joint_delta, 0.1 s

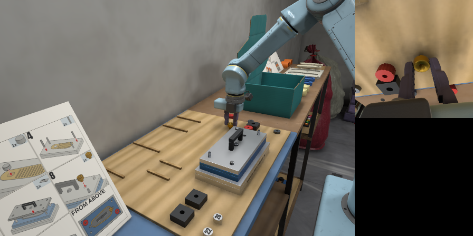R joints 54 46 40 106 -55 51 -95, 509 -225 36, 0 0 -100, 100 0 0, 23. Torso joints 516. Camera 194 570 432, 54 -74 -40, -82 -57 -5

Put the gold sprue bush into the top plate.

R502496503499502505496492
